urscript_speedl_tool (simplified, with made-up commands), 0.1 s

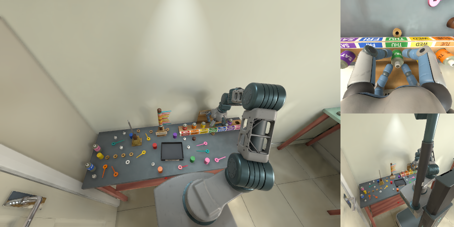R 324 714 567, -7 99 13, -79 -13 59, 42, tips 0 -31 157, 31 0 158, 0 30 157, -30 0 158. Base. Camera 788, 0 73 68, 100 0 0

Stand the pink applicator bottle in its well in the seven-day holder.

speedl(in_tool([0.000, 0.012, -0.080, 0.00, 0.00, 0.00]), a=5)
rq_move(187)
set_thumb([0.000, 0.000, 0.000])
set_index([0.000, 0.000, 0.000])
set_middle([0.000, 0.000, 0.000])
set_ring([0.000, 0.000, 0.000])
set_base([0.000, 0.000, 0.00])
